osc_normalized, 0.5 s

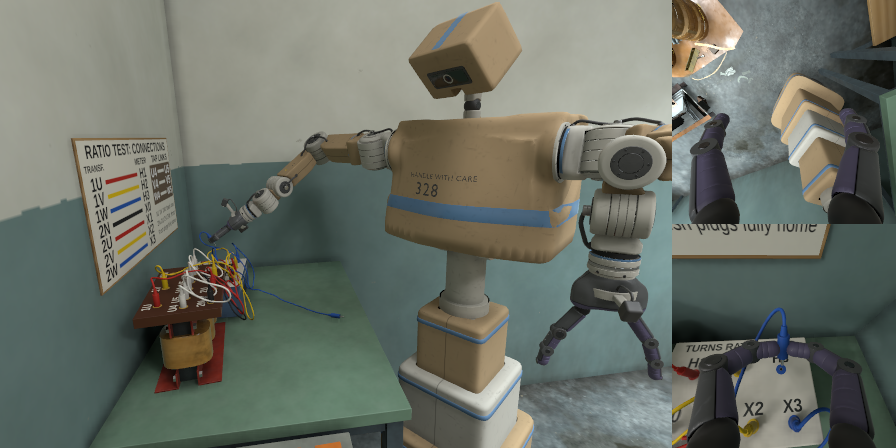R 327 -760 196, 62 -56 -55, -67 -74 0, 6, tips 0 -12 129, 0 10 131. L 251 330 182, 0 0 -100, 47 -88 0, 126, tips 0 75 146, 0 -74 147. Base. Camera 880 400 531, -69 -69 -23, -70 71 -3

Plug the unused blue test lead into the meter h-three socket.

[0.023, -0.024, -0.231, 0.000, 0.000, 0.000, 1.00, 0.000, -0.038, 0.031, 0.000, 0.056, 0.050, 0.000, 0.000, 0.000, 0.000, 0.000, 0.000, -1.00, 0.000, 0.000, 0.000, 0.000, 0.000, 0.000, 0.000, 0.000, 0.000]
